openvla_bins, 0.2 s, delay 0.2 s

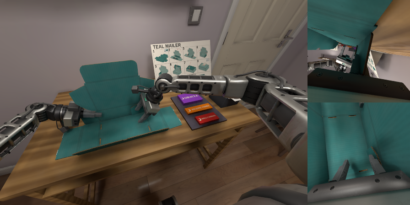R -70 58 526, -53 62 57, -30 -77 56, 60. L -257 53 512, 90 7 44, -30 -63 72, 3. Base. Head -17 41. Camera 434, 0 -75 -66

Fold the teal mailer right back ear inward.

151 126 113 128 128 128 139 128 128 128 128 128 128 2 128 128 128 128 128
